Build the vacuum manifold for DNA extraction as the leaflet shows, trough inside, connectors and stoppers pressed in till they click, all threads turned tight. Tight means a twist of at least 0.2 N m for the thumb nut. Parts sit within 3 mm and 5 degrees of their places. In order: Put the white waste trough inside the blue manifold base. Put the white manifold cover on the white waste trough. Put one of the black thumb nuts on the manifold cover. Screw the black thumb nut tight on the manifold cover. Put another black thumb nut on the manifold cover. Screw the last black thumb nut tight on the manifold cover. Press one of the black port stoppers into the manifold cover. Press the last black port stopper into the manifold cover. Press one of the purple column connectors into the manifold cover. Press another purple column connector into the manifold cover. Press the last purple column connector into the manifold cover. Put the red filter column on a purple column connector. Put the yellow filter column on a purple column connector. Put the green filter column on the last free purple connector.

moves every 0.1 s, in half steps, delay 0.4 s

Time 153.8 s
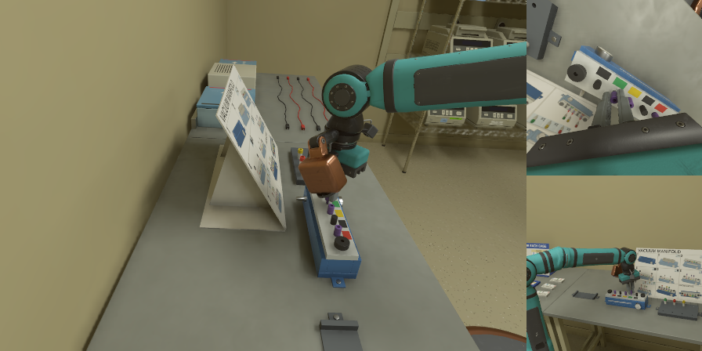C531 R542598390500600501572500430013

hold
R503510500
R503520500
R503522500
R503520500
R503506500
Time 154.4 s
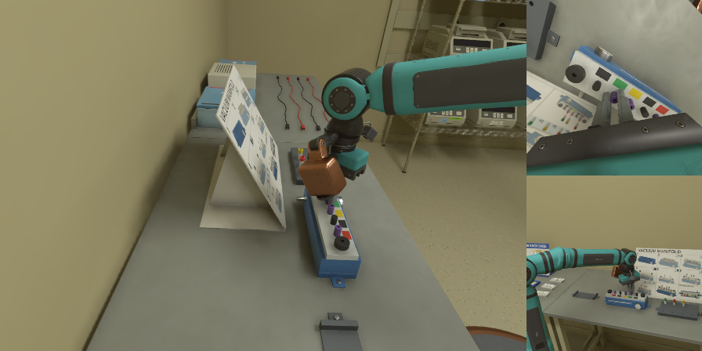C531 R542599390500600500572501430013

R503500500
R503498500
hold
hold
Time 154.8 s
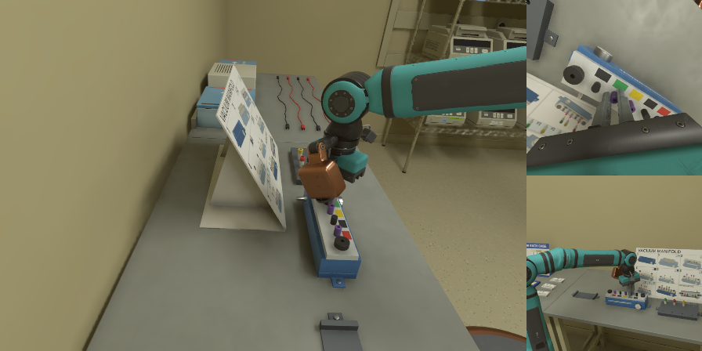C531 R542600390500600500572500430013

R503498500500500500510
R503498500500500500507
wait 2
R502494497
R501482498
R503464500
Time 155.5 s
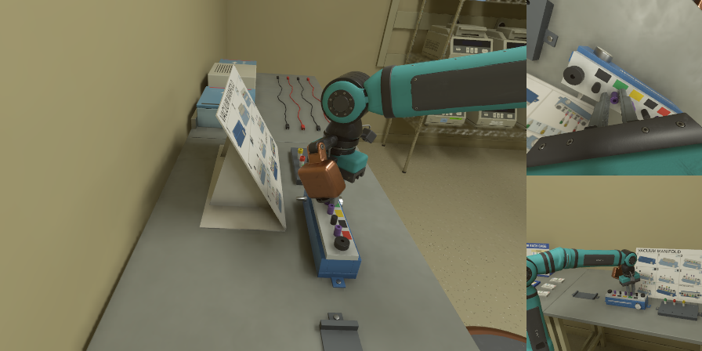C531 R542600390500600500572500430020

R501442508
R501426520
R497434549
R493454579500500500508
R491484609
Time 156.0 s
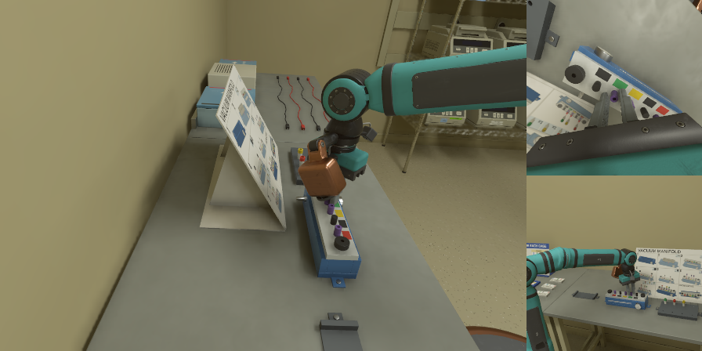C531 R542598390500600500572500430020

R489506630
R489518640
R489522644
R488522646
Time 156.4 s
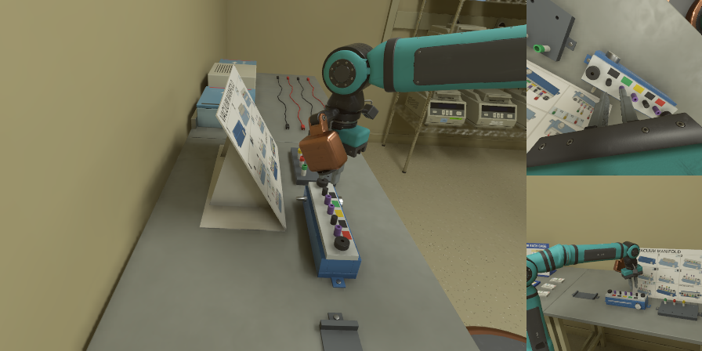C531 R541588399500600500572500430028

R488522646
R488524638
R490528625
R492534597
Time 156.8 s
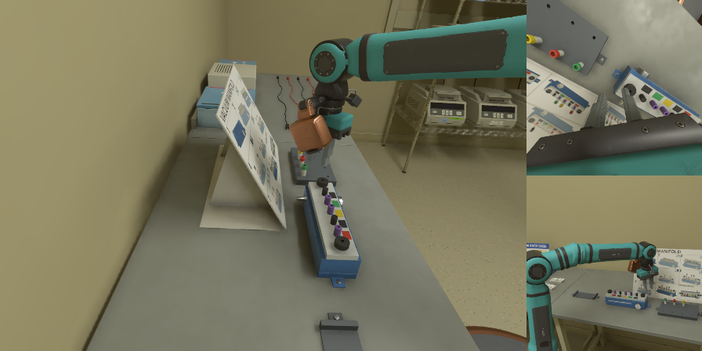C531 R538591422500600499572500430028

R496536568
R499532536
R501522516
hold
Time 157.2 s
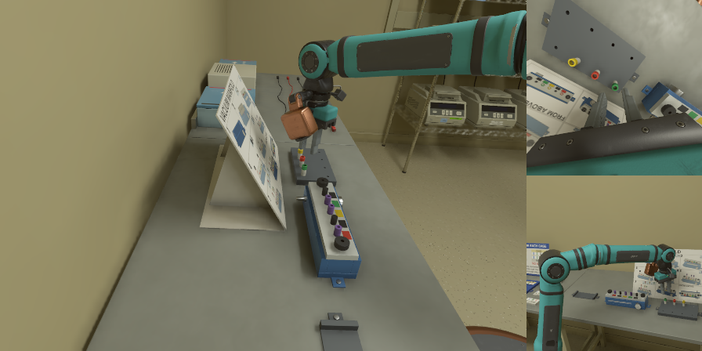C531 R536595442500600499572500430028

hold
hold
R501498498
hold
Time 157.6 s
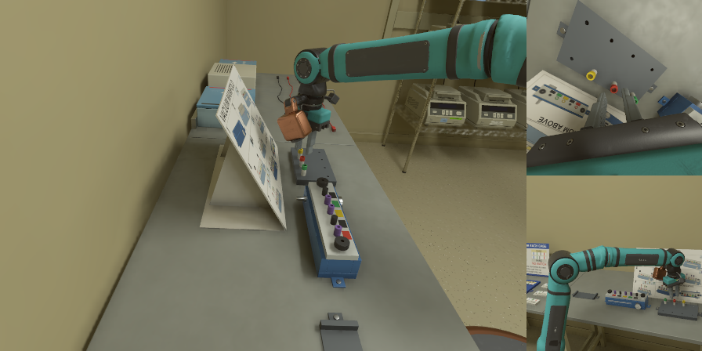C531 R535600450500600500572500430028

hold
R501506498
R502516497
R502528497
R504532498
R503528500
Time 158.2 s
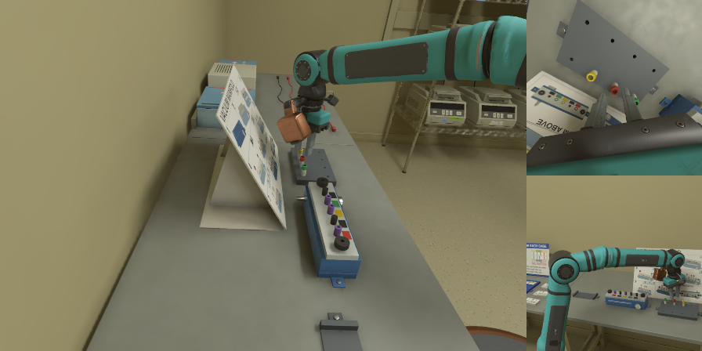C531 R535601451500600500572500430028

R503520500
hold
hold
hold
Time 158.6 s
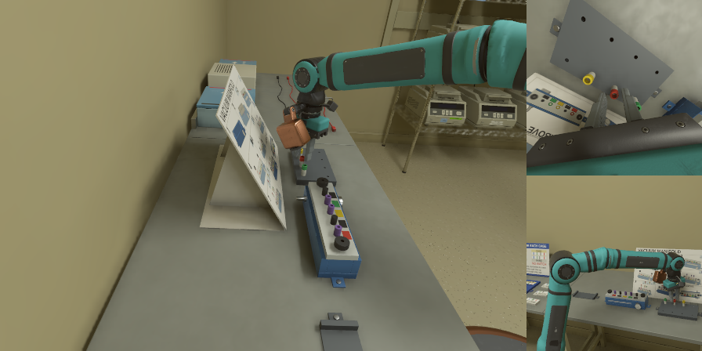C531 R535607451500600500572500430028

R501498498500500500473
hold
hold
hold
